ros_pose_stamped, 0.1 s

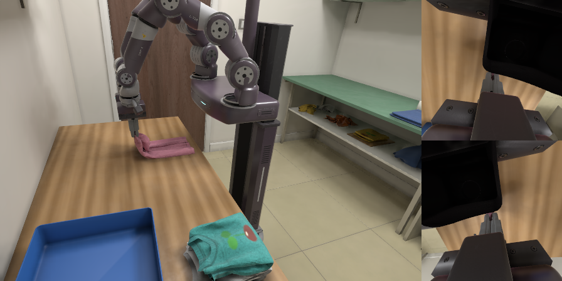R 420 -50 900, -5 9 -99, 100 1 -4, 5. L 421 53 899, -4 -8 -100, -100 0 4, 5. Base. Camera 484 964 1326, -34 -82 -45, -93 36 5
right_pose: {position: {x: 0.4202, y: -0.0499, z: 0.9001}, orientation: {x: -0.705, y: -0.707, z: -0.016, w: 0.048}}
right_gripper: {position: 0.0050}
left_pose: {position: {x: 0.4206, y: 0.0533, z: 0.8990}, orientation: {x: 0.707, y: -0.705, z: 0.016, w: 0.043}}
left_gripper: {position: 0.0046}
base: {forward: 0.0000, left: 0.0000, turn_left: 0.000}

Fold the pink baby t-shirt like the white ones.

right_pose: {position: {x: 0.4024, y: -0.0505, z: 0.9111}, orientation: {x: -0.705, y: -0.708, z: -0.025, w: 0.040}}
right_gripper: {position: 0.0065}
left_pose: {position: {x: 0.4027, y: 0.0537, z: 0.9098}, orientation: {x: 0.707, y: -0.706, z: 0.025, w: 0.034}}
left_gripper: {position: 0.0065}
base: {forward: -0.0001, left: 0.0000, turn_left: 0.000}
